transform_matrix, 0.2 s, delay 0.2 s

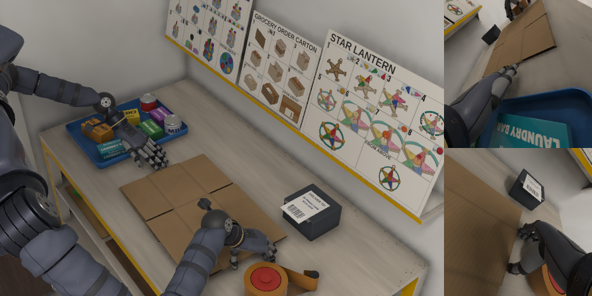R 570 -223 835, 0 0 -100, 100 0 0, 69, tips 15 5 124, 21 89 126, 4 89 125, -12 90 122, -28 91 108. L 474 321 797, 5 -8 -99, -48 87 -10, 29, tips 56 -104 74, 27 -143 97, 3 -154 102, -18 -145 98, -40 -121 88. Base. Camera 28 -1054 1993, 38 69 -62, 88 -48 0
right matrix: 0.005 1.000 0.002 0.570 1.000 -0.005 -0.001 -0.223 -0.001 0.002 -1.000 0.835; gripper: 0.069; thumb: 0.015 0.005 0.124; index: 0.021 0.089 0.126; middle: 0.004 0.089 0.125; ring: -0.012 0.090 0.122; little: -0.028 0.091 0.108
left matrix: -0.875 -0.481 0.054 0.474 -0.484 0.871 -0.085 0.321 -0.006 -0.100 -0.995 0.797; gripper: 0.029; thumb: 0.056 -0.104 0.074; index: 0.027 -0.143 0.097; middle: 0.003 -0.154 0.102; ring: -0.018 -0.145 0.098; little: -0.040 -0.121 0.088
base: 0.000 0.000 0.000

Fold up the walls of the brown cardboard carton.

right matrix: 0.005 1.000 -0.003 0.571 1.000 -0.005 -0.002 -0.217 -0.002 -0.003 -1.000 0.840; gripper: 0.070; thumb: 0.015 0.004 0.125; little: -0.027 0.092 0.108
left matrix: -0.878 -0.478 0.031 0.472 -0.480 0.875 -0.062 0.320 0.002 -0.069 -0.998 0.792; gripper: 0.026; index: 0.027 -0.144 0.096; middle: 0.005 -0.151 0.104; ring: -0.018 -0.147 0.096; little: -0.040 -0.123 0.085
